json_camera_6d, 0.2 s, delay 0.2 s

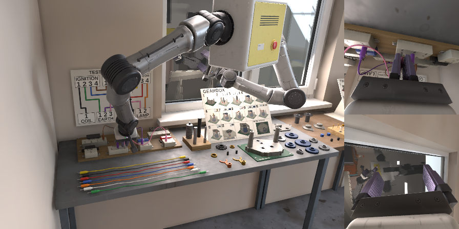R 159 -289 1435, -73 -63 26, 12 -49 -86, 94. L -227 131 1296, -21 60 78, -94 10 -33, 9. Base. Camera 1411, 3 -94 -35
{"right": {"position": [0.159, -0.289, 1.435], "rotation": [-0.669, 0.603, -0.434, 0.118, -0.491, -0.863], "gripper": 0.094}, "left": {"position": [-0.227, 0.131, 1.296], "rotation": [0.273, 0.796, -0.540, -0.940, 0.101, -0.326], "gripper": 0.009}, "base": [0.000, 0.000, 0.000]}

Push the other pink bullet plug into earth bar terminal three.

{"right": {"position": [0.159, -0.289, 1.436], "rotation": [-0.669, 0.603, -0.434, 0.118, -0.491, -0.863], "gripper": 0.094}, "left": {"position": [-0.227, 0.135, 1.298], "rotation": [0.274, 0.796, -0.540, -0.940, 0.102, -0.327], "gripper": 0.000}, "base": [0.000, 0.000, 0.000]}
